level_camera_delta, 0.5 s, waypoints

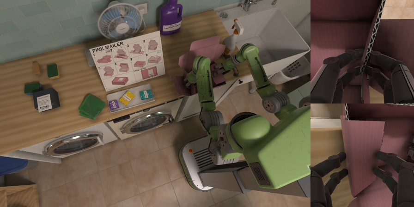R 432 1056 637, -41 91 1, -85 -38 -37, 53, tips 19 -36 146, 18 33 146, -18 30 146, -18 -37 147. L 256 1089 565, -5 100 2, -94 -4 -33, 0, tips 19 8 144, 18 -2 143, -18 -1 144, -18 8 144. Base. Camera 2021, 2 93 36, 100 -2 0

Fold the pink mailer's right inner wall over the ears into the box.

R500503500500500499496t500502500i500498500m500500500r500502500 L501511501500500500500t500495498i500509496m500507497r500490496 B500500500
